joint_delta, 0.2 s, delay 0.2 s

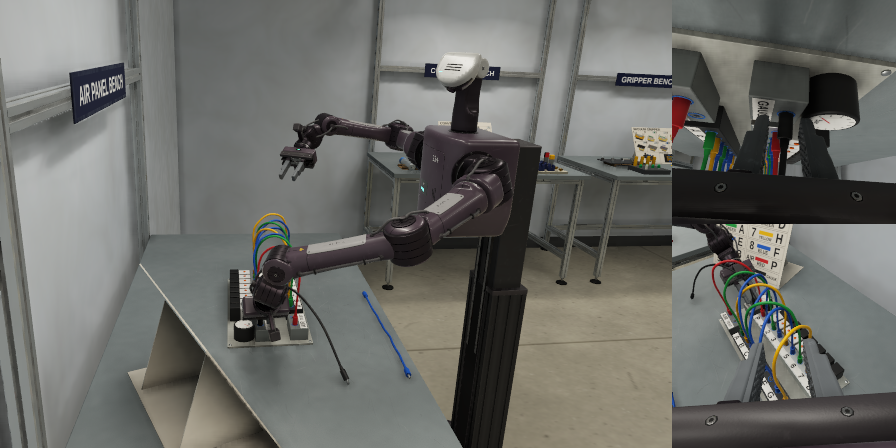R joints 108 95 -99 108 -46 41 -115, 498 -309 346, 44 76 -47, 87 -50 0, 33. L joints 69 34 -86 55 -54 32 28, 608 121 61, 4 -71 -71, 100 7 -1, 26. Torso joints 772. Base. Camera 705 1451 742, -20 -93 -30, -98 19 5

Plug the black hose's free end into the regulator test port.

R500500500500501500500500 L516525504518480508498498 B500500500
